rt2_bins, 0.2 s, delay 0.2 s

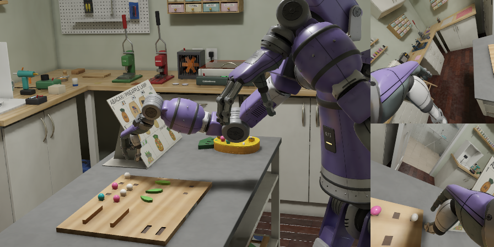R 458 -587 948, -1 0 -100, 48 -88 0, 19, tips 15 23 124, 15 71 125, 7 44 74, -10 40 66. L 427 234 1281, 0 0 -100, -100 0 0, 96, tips 15 12 123, 21 -106 124, 4 -106 125, -13 -107 122. Base. Camera 954 1235 1569, -35 -90 -26, -93 37 -4

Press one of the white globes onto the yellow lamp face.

0 129 128 124 128 128 127 205 128 128 128 128 128 128 128 128 128 128 128 128 128 128 128 128 128 128 0 128 128 128 128 128 128 128 128 128 128 128 128 128 128 128
